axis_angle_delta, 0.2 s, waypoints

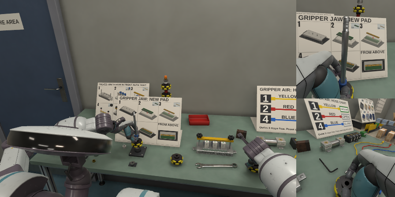R 689 -621 36, 33 18 -93, 49 -87 0, 14, tips 24 31 133, 26 77 135, 9 54 93. L 732 5 98, 7 -55 -83, -99 -12 0, 6, tips 25 -39 133, 27 -74 135, 9 -56 78. Base. Camera -213 -333 798, 88 24 -41, 23 -97 -6

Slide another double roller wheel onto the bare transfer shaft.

right position: 0.0 0.0 -0.1; gripper: 1.3; thumb: 0.0 -0.1 0.0; index: 0.0 -0.5 0.0; middle: 0.0 0.0 -0.1
left position: 0.0 0.0 -0.1; gripper: 0.5; thumb: 0.1 0.0 0.0; index: 0.1 0.0 0.0; middle: 0.0 0.0 0.0
base: 0.0 0.0 0.0
